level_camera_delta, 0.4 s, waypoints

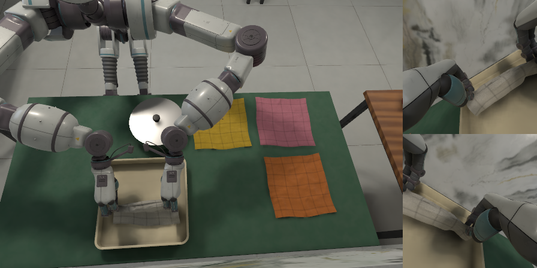R -270 966 151, 3 94 -34, 5 -34 -94, 0, tips 21 49 151, 30 66 155, 6 65 153. L -64 956 165, 2 94 -34, -6 34 94, 0, tips 22 -53 151, 29 -70 154, 6 -67 153. Base. Camera 1850, 5 90 42, 100 -5 0

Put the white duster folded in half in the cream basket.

R498506512497500500500t504524490i499481491m500494497 L500505512497500499500t503478490i500519492m500505498 B500500500
